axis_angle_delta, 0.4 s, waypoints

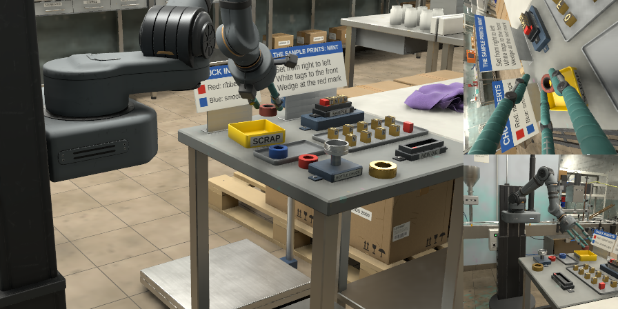R 649 290 106, 63 46 -63, 25 -89 -39, 50. Base. Camera -375 -1072 537, 53 79 -32, 83 -56 0

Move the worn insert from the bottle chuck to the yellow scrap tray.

position: 0.2 3.0 -2.3; rotation: 0.42 -0.85 -0.31 0.3; gripper: 4.1
base: 0.0 0.0 0.0
